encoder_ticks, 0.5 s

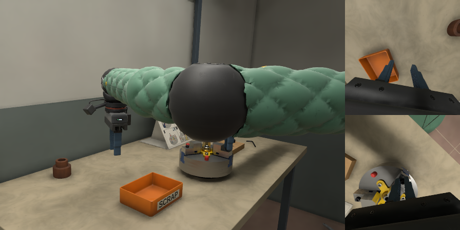R joints 77 22 -82 113 -100 98 40, 628 90 125, 0 0 -100, -76 65 0, 12. L joints 91 57 -94 89 90 -87 92, 850 450 151, 1 0 -100, 87 -50 0, 46. Torso joints 688. Base. Camera 208 1048 451, 57 -80 -21, -81 -59 5
2925,2295,1121,3329,908,3158,2504,12,3084,2700,984,3062,3070,1059,3094,46,688,0,0,2048

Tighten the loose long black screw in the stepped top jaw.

2883,2284,1164,3327,881,3201,3229,0,3084,2699,984,3062,3070,1059,3094,46,688,0,0,2048
